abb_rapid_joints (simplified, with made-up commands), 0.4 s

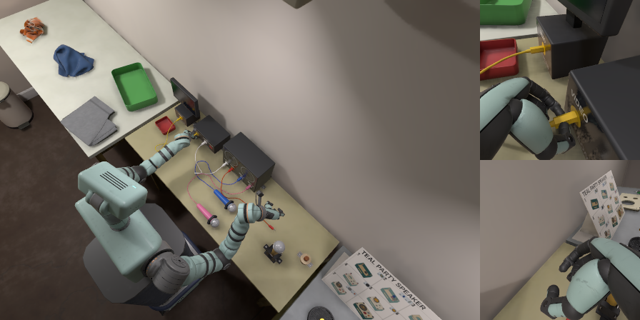R joints 35 13 8 121 40 -136 138, 531 -295 294, 66 30 -69, 26 -95 -17, 13, tips 14 21 90, 14 58 92, 5 36 63. L joints 26 14 5 76 7 -78 136, 590 373 31, 66 -18 -73, 2 -96 26, 3, tips 13 -26 91, 16 -45 92, 5 -38 52. Torso joints 303. Base. Camera 90 -443 1464, 36 32 -88, 73 -68 6
T_ROB_R: MoveAbsJ [35.0,12.5,7.7,120.6,39.6,-135.6,138.2], v10, fine, tool0;
T_ROB_R: g_MoveTo 13.3;
T_ROB_R: Set_thumb [14.2,21.0,90.5];
T_ROB_R: Set_index [14.1,57.7,91.9];
T_ROB_R: Set_middle [5.3,36.2,62.6];
T_ROB_L: MoveAbsJ [26.1,14.1,4.5,76.0,6.6,-78.4,136.3], v10, fine, tool0;
T_ROB_L: g_MoveTo 2.8;
T_ROB_L: Set_thumb [13.2,-26.4,90.6];
T_ROB_L: Set_index [15.7,-45.5,91.7];
T_ROB_L: Set_middle [5.4,-38.0,52.3];
Set_torso [302.9];
Set_base [0.0,0.0,0.0];

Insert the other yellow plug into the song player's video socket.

T_ROB_R: MoveAbsJ [35.1,12.8,7.6,120.2,39.5,-135.1,138.2], v10, fine, tool0;
T_ROB_R: g_MoveTo 13.8;
T_ROB_R: Set_thumb [13.4,20.6,90.3];
T_ROB_R: Set_index [14.1,58.3,92.4];
T_ROB_R: Set_middle [5.3,36.2,61.9];
T_ROB_L: MoveAbsJ [27.0,14.1,4.5,74.8,6.4,-77.9,136.4], v20, fine, tool0;
T_ROB_L: g_MoveTo 0.0;
T_ROB_L: Set_thumb [17.0,-45.9,78.7];
T_ROB_L: Set_index [20.0,-26.2,76.7];
T_ROB_L: Set_middle [5.5,-38.0,52.2];
Set_base [0.2,0.0,0.0];
